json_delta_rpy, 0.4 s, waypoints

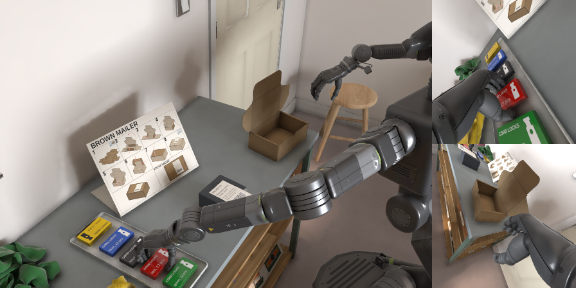R 517 -129 911, 7 16 -99, 41 90 17, 61, tips 15 9 125, 22 85 125, 3 84 125, -13 85 122, -28 87 109. L 306 813 800, -3 21 -98, -93 -37 -5, 61, tips 14 -9 124, 21 -84 126, 4 -85 125, -13 -85 121, -27 -87 109. Base. Camera -459 1198 1831, 64 -50 -59, -61 -79 0

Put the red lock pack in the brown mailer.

{"right": {"position": {"x": 0.0, "y": 0.4, "z": 0.1}, "thumb": {"thumb_x": 0.1, "thumb_y": 0.1, "thumb_z": 0.0}, "index": {"index_x": 0.0, "index_y": 0.2, "index_z": 0.0}, "middle": {"middle_x": 0.0, "middle_y": 0.2, "middle_z": 0.0}, "ring": {"ring_x": 0.0, "ring_y": 0.2, "ring_z": 0.0}, "little": {"little_x": 0.3, "little_y": -0.1, "little_z": 0.0}}, "left": {"position": {"x": -0.7, "y": 0.1, "z": -1.2}, "rotation": {"roll": 0.3, "pitch": -0.2, "yaw": -0.5}, "grip": 0.50, "thumb": {"thumb_x": 1.0, "thumb_y": -6.0, "thumb_z": 0.0}, "index": {"index_x": 0.0, "index_y": 6.8, "index_z": 0.0}, "middle": {"middle_x": 0.0, "middle_y": 7.6, "middle_z": 0.0}, "ring": {"ring_x": 0.0, "ring_y": 7.6, "ring_z": 0.0}, "little": {"little_x": 0.1, "little_y": 8.5, "little_z": 0.1}}, "base": {"forward": 0.0, "left": 0.1, "turn_left": 0.0}}
